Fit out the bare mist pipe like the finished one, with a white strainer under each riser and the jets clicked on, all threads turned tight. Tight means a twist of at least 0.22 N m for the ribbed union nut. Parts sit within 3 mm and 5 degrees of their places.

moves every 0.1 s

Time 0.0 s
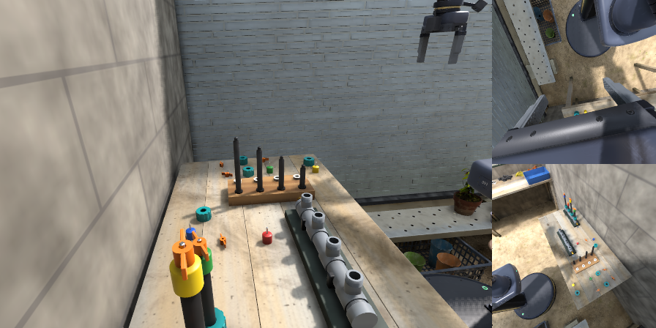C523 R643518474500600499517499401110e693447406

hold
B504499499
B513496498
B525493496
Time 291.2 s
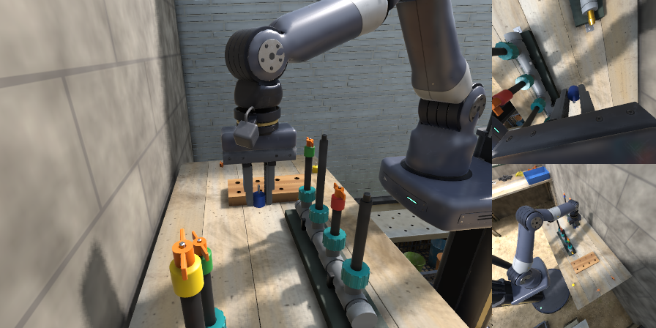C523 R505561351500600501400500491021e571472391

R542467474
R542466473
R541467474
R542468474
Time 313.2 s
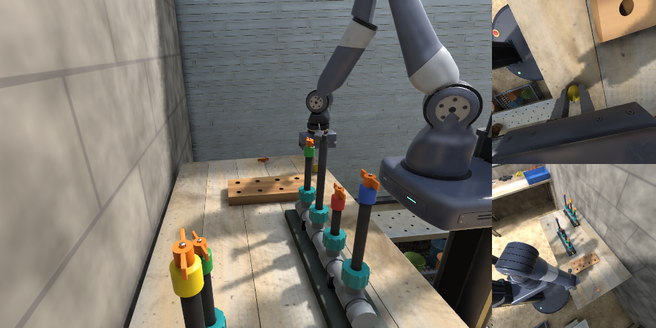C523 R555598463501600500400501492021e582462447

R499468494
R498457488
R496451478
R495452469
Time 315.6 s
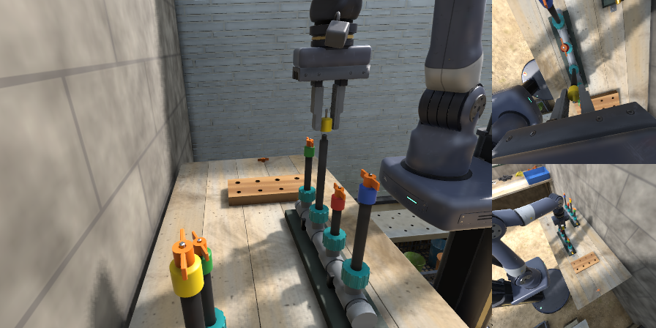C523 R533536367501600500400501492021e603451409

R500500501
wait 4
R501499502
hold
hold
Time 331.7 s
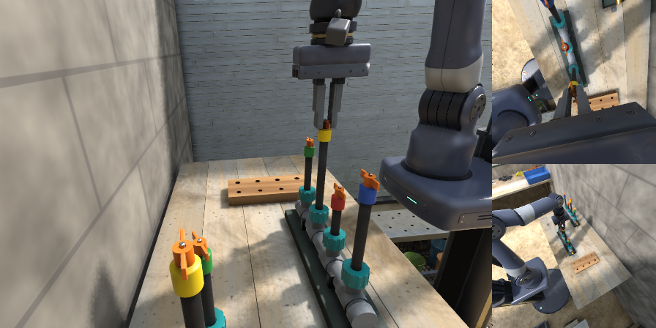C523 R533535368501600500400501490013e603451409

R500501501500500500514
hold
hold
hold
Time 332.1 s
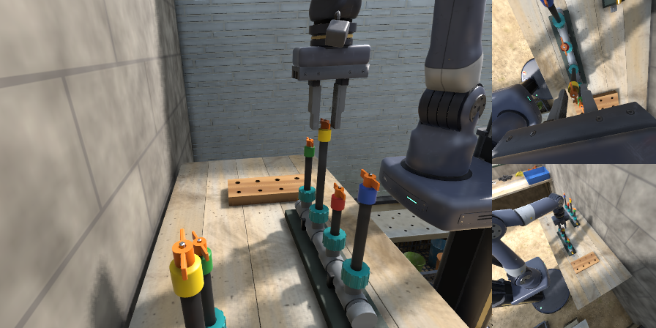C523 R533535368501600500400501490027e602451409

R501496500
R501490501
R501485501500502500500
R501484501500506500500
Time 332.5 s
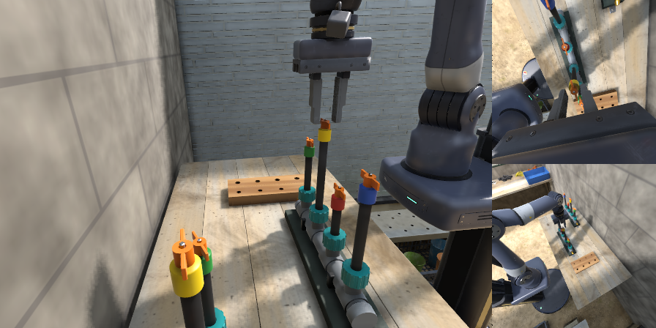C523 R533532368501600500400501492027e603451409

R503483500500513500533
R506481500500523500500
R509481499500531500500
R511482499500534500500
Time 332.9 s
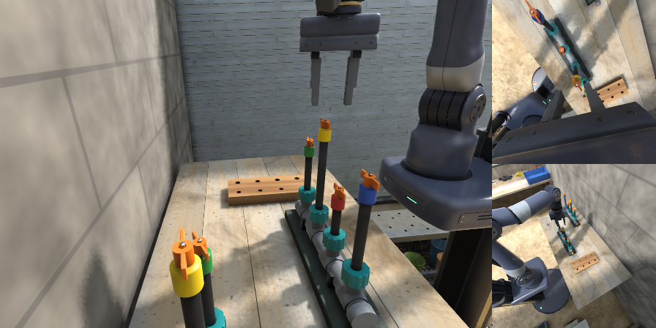C523 R535524367501600501403500523047e606450411

R511483499500532500500
R511485499500527500500
R509488499500519500500
R507492500500512500500
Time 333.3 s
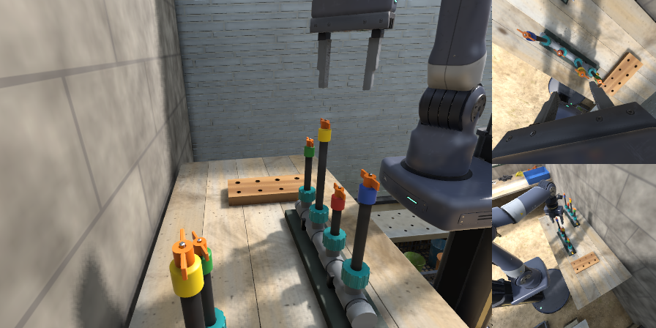C523 R539518366501600501419500559060e610449412

R504495500499507500500
hold
hold
hold
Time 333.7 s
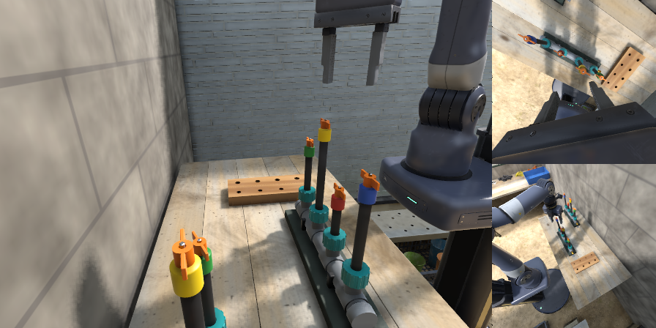C523 R540517366500600500423500564060e611449413

hold
hold
hold
hold
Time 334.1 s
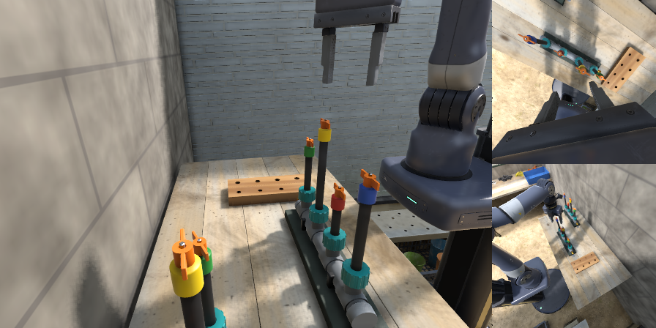C523 R540517366501600500423500564060e611449413

hold
hold
hold
hold
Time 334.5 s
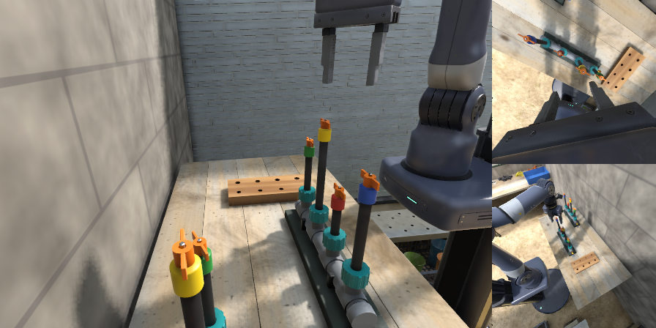C523 R540517366501600500423500564060e611449413

done
